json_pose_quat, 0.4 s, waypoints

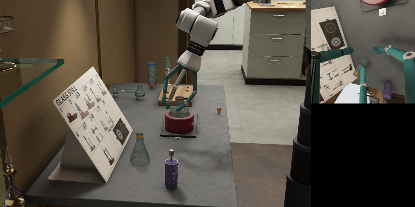R 518 -19 163, 41 12 -90, -67 71 -21, 51, tips 0 -32 200, 27 16 199, -28 16 199. Base. Camera 510 1367 648, 4 -94 -33, -100 -4 -1
{"arm": {"position": [0.518, -0.019, 0.163], "rotation": [0.217, -0.377, 0.900, -0.024], "gripper": 0.051, "thumb": [0.000, -0.032, 0.200], "index": [0.027, 0.016, 0.199], "middle": [-0.028, 0.016, 0.199]}, "base": [0.000, 0.000, 0.000]}

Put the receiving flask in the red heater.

{"arm": {"position": [0.613, 0.108, 0.132], "rotation": [0.261, -0.465, 0.846, -0.007], "index": [0.028, 0.016, 0.200], "middle": [-0.027, 0.016, 0.200]}}
